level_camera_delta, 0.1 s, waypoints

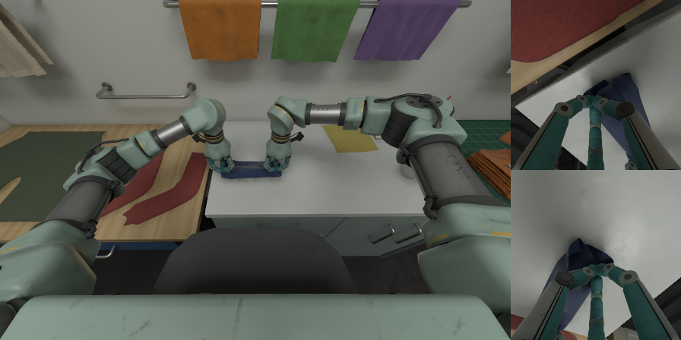R 80 513 415, 0 100 0, 1 0 -100, 0, tips 0 -4 147, 6 4 147, -10 7 143. L -126 513 410, 1 100 -1, -2 1 100, 0, tips 0 1 146, 4 -7 148, -8 -6 141. Base. Head 0 52. Camera 973, 0 79 62, 100 0 0

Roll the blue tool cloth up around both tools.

R500492500499500500505t500517489i479487485m512491493 L500492500499500500507t500485490i478517482m508506495 B500500500 E499500
